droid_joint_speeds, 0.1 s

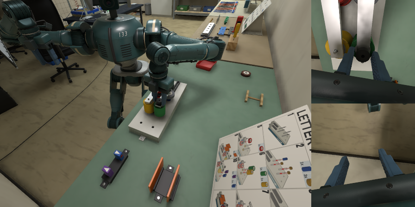R joints 117 68 -77 127 -57 112 -114, 289 -265 242, 0 1 -100, -1 100 1, 62. L joints 92 60 -77 113 -84 103 -156, 410 263 131, 1 0 -100, 50 86 1, 34. Torso joints 285. Base. Camera 844 310 542, -71 -10 -70, -10 99 -5

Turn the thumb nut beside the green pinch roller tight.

[0.01, -0.01, 0.00, -0.02, 0.00, 0.01, 0.00, 0.44, -0.01, 0.00, 0.02, -0.01, -0.01, 0.03, 2.07, 0.69, -0.004, 0.000, 0.000, 0.00]
